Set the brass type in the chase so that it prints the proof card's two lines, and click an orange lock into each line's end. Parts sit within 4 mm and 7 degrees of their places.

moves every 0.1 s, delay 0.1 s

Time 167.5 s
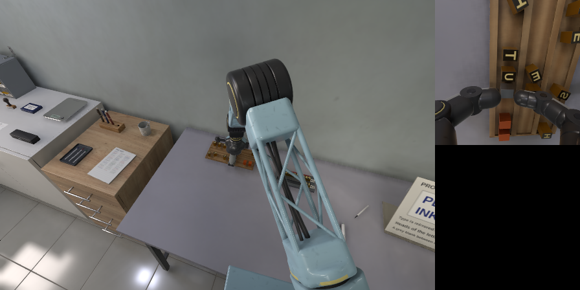C546 R524717431503599510531490595016t500479658i530622659m500519660r470624657e523561347

hold
R500500500
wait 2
Rt500503500i500503497m500496500
R500501500t500505500m500495500
Rm500495500
Rt500499500i500503497m500499500
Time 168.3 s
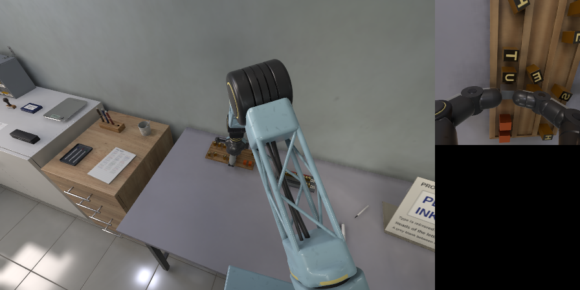C546 R524717431503599510531490595011t500482658i530621660m500516661r470624657e523562348

Rt500501499i500502498m500496498r500498502
Rt500502498i500499500m500495497r500494505
Ri500498502r500493506
Ri500498502m500495498r500492506
R500497500t500503499i500499501r500492506
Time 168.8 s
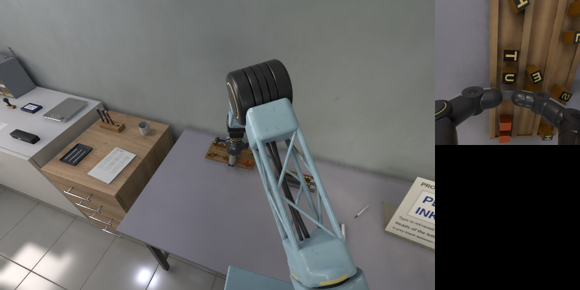C546 R524717431503599510531490595011t500481658i530617664m500515660r470618663e523562348

R500489500t500504498i500498502m500494497r500492506
R504478498i500496503m500493497r500492505
R511468494501500499500t500505497i500495504m500492496r500492505
R524466489502501499500i500495504r500492505
R538472481502501499500r500492505
